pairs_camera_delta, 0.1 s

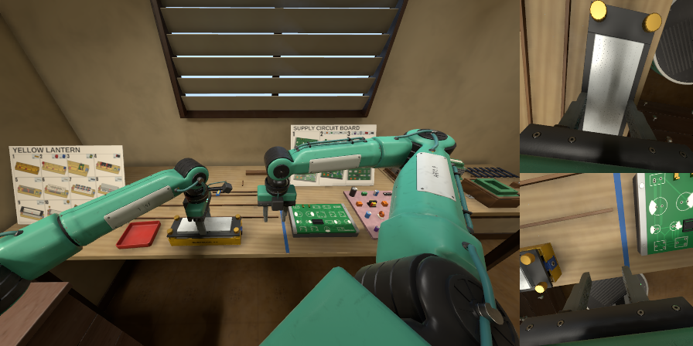R 49 147 571, 0 83 56, 100 -1 2, 47. L -188 172 595, 0 82 57, 2 57 -82, 57. Base. Camera 548, 0 -83 -56

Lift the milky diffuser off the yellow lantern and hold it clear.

L: position x=+0 y=-1 z=-1 grip=-5 | base forward=+0 left=+0 turn_left=+0.0
